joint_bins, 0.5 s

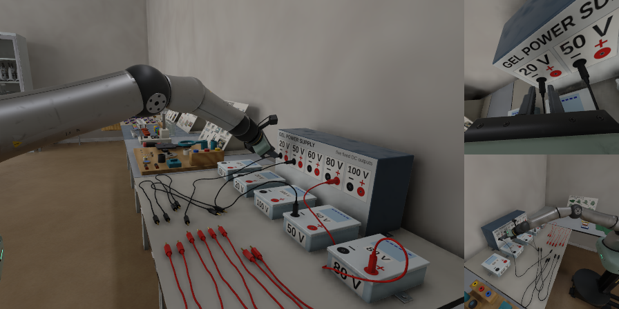R joints -5 70 28 46 -75 18 -87, 912 214 135, 83 14 -54, -19 -83 -52, 22. Torso joints 501. Base. Camera 236 -508 375, 55 80 -25, 83 -56 3

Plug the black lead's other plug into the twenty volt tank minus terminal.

112 77 104 192 120 181 207 50 128 128 128 128
